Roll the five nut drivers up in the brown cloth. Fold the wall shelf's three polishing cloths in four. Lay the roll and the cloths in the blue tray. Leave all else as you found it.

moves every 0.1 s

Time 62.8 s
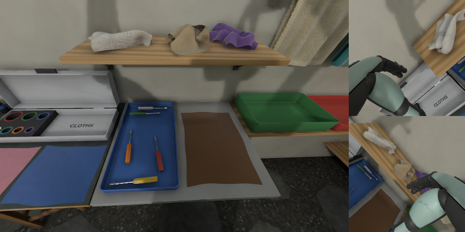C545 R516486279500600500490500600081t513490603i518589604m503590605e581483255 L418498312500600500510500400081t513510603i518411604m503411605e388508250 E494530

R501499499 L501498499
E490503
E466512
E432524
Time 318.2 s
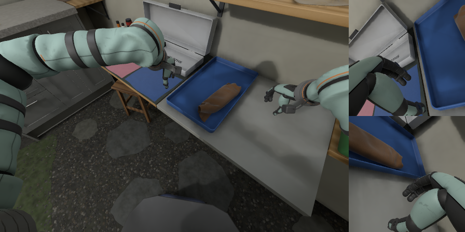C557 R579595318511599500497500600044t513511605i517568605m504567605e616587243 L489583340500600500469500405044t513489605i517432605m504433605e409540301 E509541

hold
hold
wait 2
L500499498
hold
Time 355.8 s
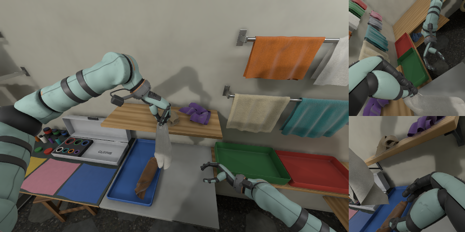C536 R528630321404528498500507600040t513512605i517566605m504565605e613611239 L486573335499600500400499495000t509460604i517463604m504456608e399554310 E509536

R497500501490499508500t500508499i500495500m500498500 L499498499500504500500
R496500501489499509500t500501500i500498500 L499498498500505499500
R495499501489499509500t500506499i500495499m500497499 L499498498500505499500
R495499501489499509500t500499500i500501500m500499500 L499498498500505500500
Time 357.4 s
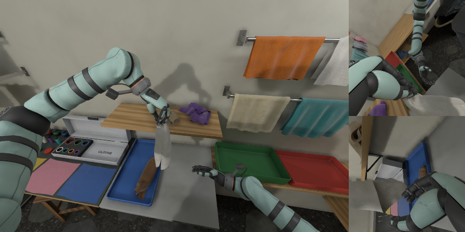C536 R521630324405470493475562575035t513515604i517563605m503564605e603618245 L484572333500600500403500524000t509460604i517463603m505455608e403555312 E509536

R495500500490499509500 L499498498500504500500
R495500500490499509500 L499498498500504500500
R495499500489499509500 L499498498501505500500
R495499500489499508500 L499498498501505500500
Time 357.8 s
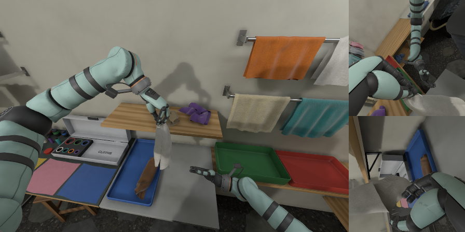C536 R519630325410456498465569563035t513515604i517563605m503564605e600620245 L484572333500600500405500531000t509460604i517463603m505455608e403555312 E509536

R495500500489499508500e491507500 L499498498500505500500t505487495
R495500500489499509500e487510497 L499498498500505500500
R495500500489500509500e486510497 L499498498500505500500
R495499500489500509500e486509497 L499498498500505500500
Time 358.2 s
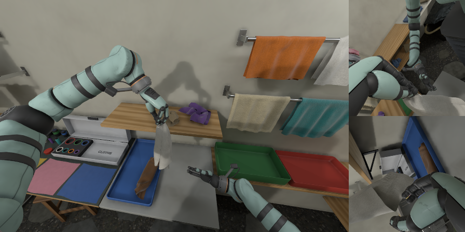C536 R517630325418443507453574548035t513515604i517563605m503564605e595624244 L484571333500600500408500539000t509460604i517464603m505455608e404555313 E509536

R495499500489499509500e488508498 L499498498500505500500
R495499500489499509500e488507498 L499498498500504500500
R495500500490499509500e487508497 L500498498500504500500
R495499500490499509500e485508496 L500497498500505500500
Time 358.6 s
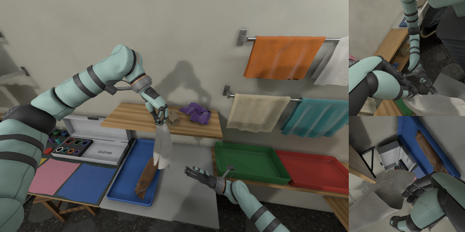C536 R515630326426434516442573535035t513515604i517563605m503564605e590627243 L483571332500600500411500545000t509460604i517464603m505455608e405555313 E509536

R496499500490500508500e486508496 L499498498500505500500
R496499499491500507500e490505497 L499498498500504500500
R497499499493499505500e492504498 L500499498500503500500
R498499499495499504500 L500498498500502500500
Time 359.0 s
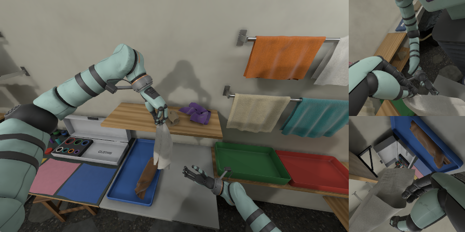C536 R513630327433430524435571525035t513515604i517563605m503564605e585630241 L483571332500600500413500550000t509460604i517464603m505455608e407555314 E509536

hold
hold
hold
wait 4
R496498501500499501500t500505500i500496500m500496500
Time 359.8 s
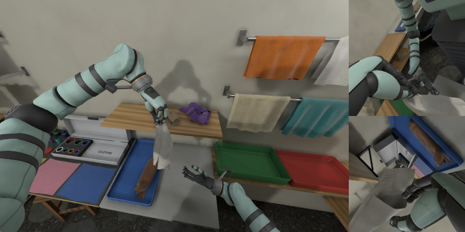C536 R513630327434429525434571524035t513516604i517563605m503564605e584630241 L483570332500600500414500550000t509460604i517464603m505455608e407555314 E509536

R492498502500499502500
R489498504501498503500t500501500i501500500m500501500e485503507
R487499505502496503500t501507499i500496500m500498500e479504510
R485499505501496504500t500501500i500498500e479502513
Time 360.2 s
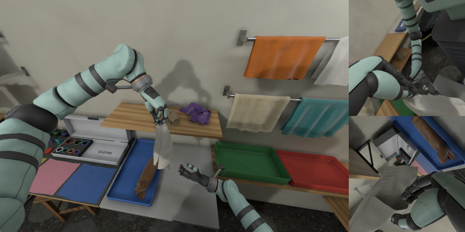C536 R509630329436426521430568523029t513520604i518561605m503562605e578631245 L483571332500600500414500550000t509460604i517464603m505455608e406555314 E509536

R484498506501496505500t500506499i500496499e482500515
R485497506501495504500t501514497i500491498m500495499e484498518
R486497506501495504500t500498500i500501500m500499500e485498518
R487497506502495504500i500503501
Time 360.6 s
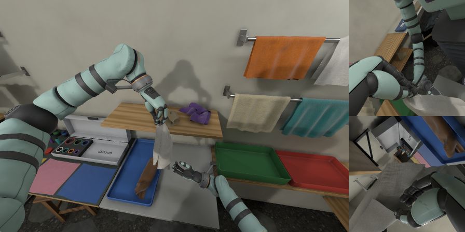C536 R502629332440421515423561518017t513526603i518555604m503557605e571631251 L483571332500600500414500550000t509460604i517464603m505455608e407555314 E509536

R488497506502496504500t499491502
R489495505501497504500
R490493505500497503500
R492489505
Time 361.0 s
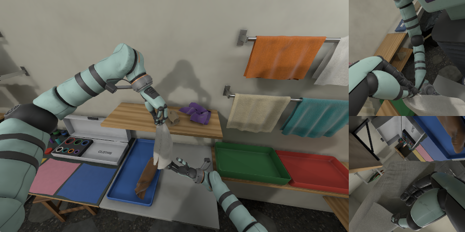C536 R497628334444418511419557515026t513520605i518558605m503558605e565629258 L483570332500600500414500550000t509460604i517464603m505455608e407555314 E509536

R493485504
R496483503
R500483503
R501486504
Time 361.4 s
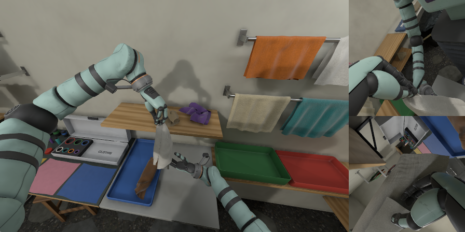C536 R495621337444418511419557515026t513520605i518558605m503558605e566628260 L483570332500600500414500550000t509460604i517464603m505455608e407555314 E509536

R501488505
R501491505
R501494504
R500496502
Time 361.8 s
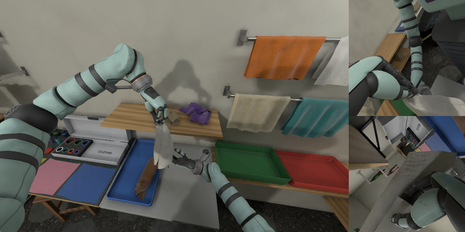C536 R495618339444418511419557515026t513520605i518558605m503558605e566627262 L483571332500600500414500550000t509460604i517464603m505455608e407555314 E509536

hold
hold
hold
hold
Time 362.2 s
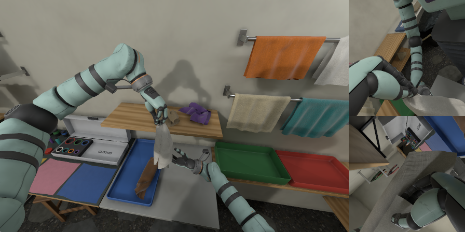C536 R495618340444418511419557515026t513520605i518558605m503558605e566627262 L483570332500600500414500550000t509460604i517464603m505455608e407555314 E509536

hold
hold
hold
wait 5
R501498498t500503500i500499500m500499500
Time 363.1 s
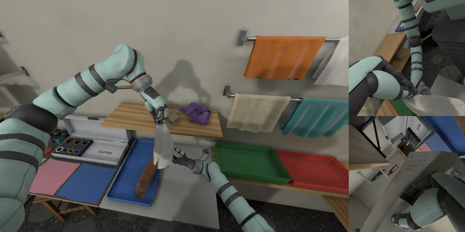C536 R495618339444418511419557515026t513520605i518558605m503558605e566627262 L483570332500600500414500550000t509460604i517464603m505455608e407555314 E509536

Rt500507500i500495500m500496500
R500497498501500500500
Rt500505500i500495500m500496500
Rt500505500i500495500m500496500
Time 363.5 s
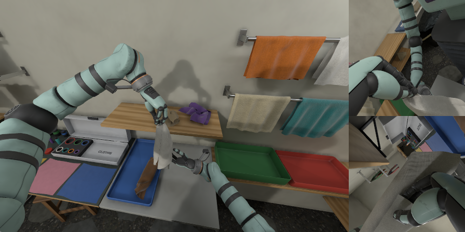C536 R495617339444418510419557515014t513527605i518553605m504554605e566627262 L483570332500600500414500550000t509460604i517464603m505455608e407555314 E509536

Rt500505500i500495500m500496500
Rt500505500i500495500m500496500
Rt500505500i500495500m500496500
Rt500505500i500495500m500496500
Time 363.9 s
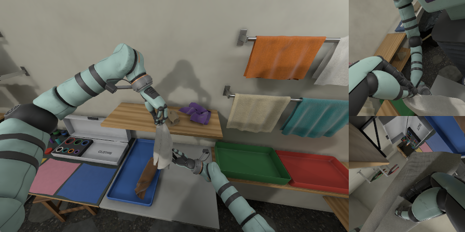C536 R495617339444418510419557515003t513532605i518547606m504549605e566627262 L483571332500600500414500550000t509460604i517464603m505455608e407555314 E509536

Rt500506500i500494500m500495500
Rt500506499i500494499m500495500
Rt500507499i500493498m500495500
Rt500506499m500495500
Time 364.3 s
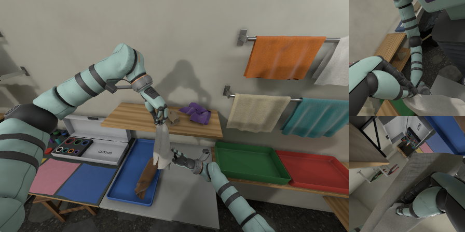C536 R495617339444418510419557515000t512534606i519543606m503544606e566627262 L483570332500600500414500550000t509460604i517464603m505455608e407555314 E509536

Rt501503499m500494500
Rt501505498i499498499m500498499
Rt502518494i498491496m501494497
Rt504529488i497484492m501491494
